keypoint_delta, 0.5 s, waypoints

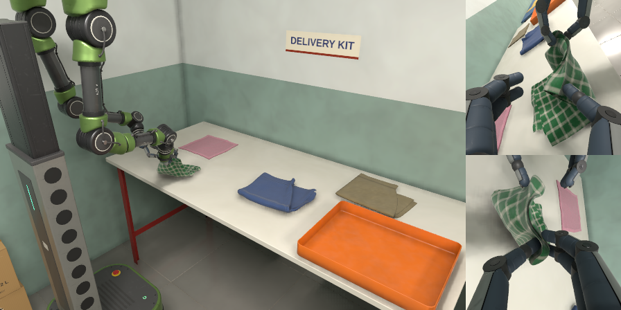R -316 767 1600, 9 57 82, 43 -77 48, 0, tips 0 -11 145, 12 6 145, -12 4 146. L -384 769 1690, 86 36 -36, -51 64 -58, 56, tips 0 37 145, 12 -36 147, -12 -36 147. Base. Camera 1704, -1 43 90, 100 2 0

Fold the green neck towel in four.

R500500500t500526485i500483491m500480489 L513501512476501474491533488i500500500m500500500 B500500500
